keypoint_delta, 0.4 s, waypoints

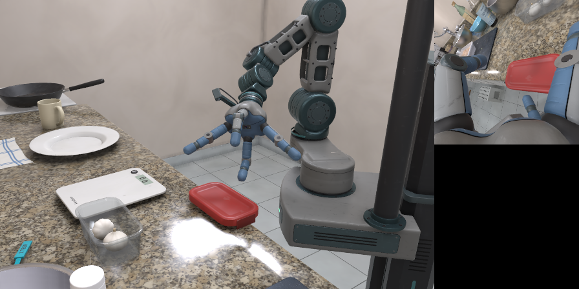R 49 340 802, -20 48 -85, 16 88 45, 103, tips 0 -60 158, 124 0 138, 0 62 158, -124 0 138. Camera 452, 0 36 93, 100 0 0

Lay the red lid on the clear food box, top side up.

R528583528480479521479430450t500519500i500500501m500481500r500500500
